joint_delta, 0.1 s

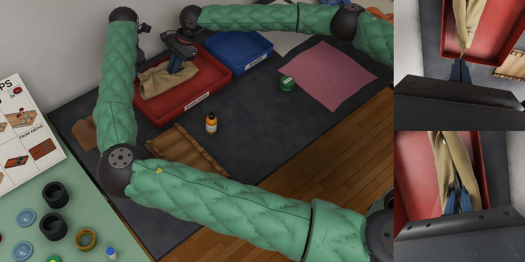R joints 80 14 -86 61 97 -67 -49, 980 102 36, 3 43 -90, 100 4 6, 11. L joints 89 36 -89 72 88 -90 -53, 971 263 127, 0 0 -100, -100 0 0, 1. Torso joints 667. Base. Camera 106 683 1091, 46 -37 -81, -62 -78 0

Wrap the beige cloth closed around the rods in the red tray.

R503499497500497495503494 L501499501500500498501502 B500500500
